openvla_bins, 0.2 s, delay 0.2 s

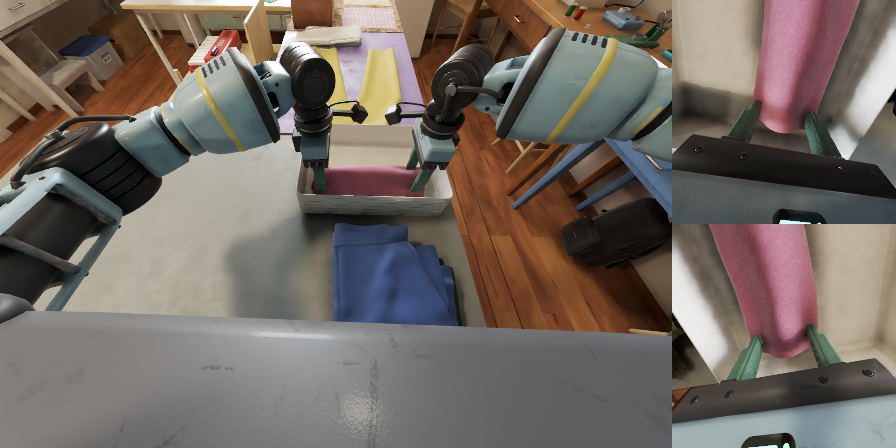R 180 -112 514, -4 51 86, 2 -86 52, 60. L -31 -116 519, 7 53 85, -3 85 -53, 60. Base. Camera 428, 0 -51 -86

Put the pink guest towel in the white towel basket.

128 127 130 128 128 128 158 129 126 130 128 128 128 157 128 128 128
